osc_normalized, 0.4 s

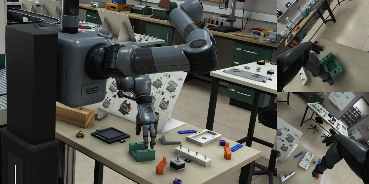R 532 -238 387, 0 0 -100, 100 0 0, 96, tips 17 -13 122, 29 106 123, 6 107 125, -18 107 121. L 258 -219 78, 1 0 -100, 42 91 1, 96, tips 17 13 122, 29 -106 123, 6 -107 125, -13 -40 67. Base. Camera -892 -1221 734, 71 64 -29, 69 -72 8

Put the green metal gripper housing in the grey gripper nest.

[0.000, 0.000, 0.000, 0.000, 0.000, 0.000, -1.00, 0.000, 0.000, 0.000, 0.000, 0.000, 0.000, 0.000, 0.000, 0.000, 0.000, 0.000, 0.000, -0.004, 0.019, -0.112, -0.007, 0.014, 0.000, -1.00, 0.000, 0.000, 0.000, 0.000, 0.000, 0.000, 0.000, 0.000, 0.000, 0.000, 0.000, 0.000, 0.000, 0.000, 0.000]
